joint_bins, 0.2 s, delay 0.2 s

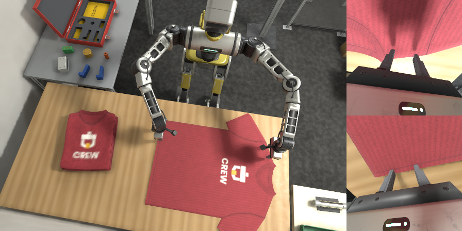R joints 103 25 -127 67 -65 67 -57, 556 -201 819, 0 0 -100, 100 1 0, 51. L joints 100 45 -125 53 -66 73 -87, 548 428 818, 0 0 -100, -100 -1 0, 50. Torso joints 326. Base. Camera 926 -69 2104, -36 -6 -93, -18 98 1

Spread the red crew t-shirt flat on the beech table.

124 128 128 127 126 125 128 119 124 127 129 127 128 125 128 115 128 128 128 128
